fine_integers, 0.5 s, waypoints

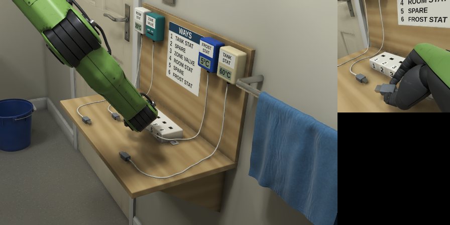R 286 -480 58, 46 49 -74, 85 -48 21, 6, tips 16 31 124, 16 60 125, 6 44 66, -10 42 58. Camera -805 -680 621, 90 7 -43, 11 -99 6
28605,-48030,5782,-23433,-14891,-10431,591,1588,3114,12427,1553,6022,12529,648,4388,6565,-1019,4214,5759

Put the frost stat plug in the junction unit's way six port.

29579,-51450,7687,-22517,-22825,-7592,0,1587,3686,12298,1678,5513,12413,639,4387,6553,-1016,4169,5796
